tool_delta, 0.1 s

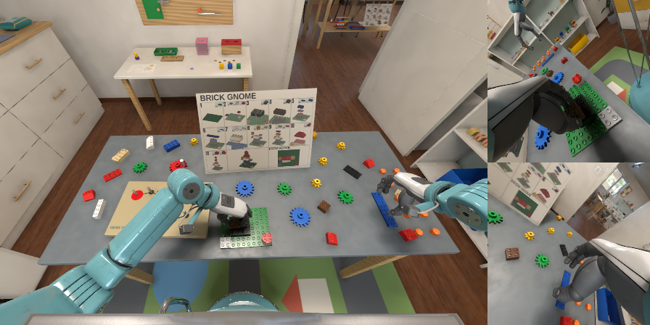R 401 489 252, 0 100 0, 15 -1 99, 54, tips 15 13 124, 24 81 126, 7 81 125. L -28 575 227, 0 100 1, -100 0 -6, 26, tips 16 -26 125, 24 -67 125, 7 -67 125. Base. Head 0 52. Camera 633, 0 78 62, 100 0 0

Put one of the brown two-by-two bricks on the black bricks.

R500500500500500500501t500500500i500500500m500500500 L501500504500501502485t502480495i499510497m499510496 B500500500
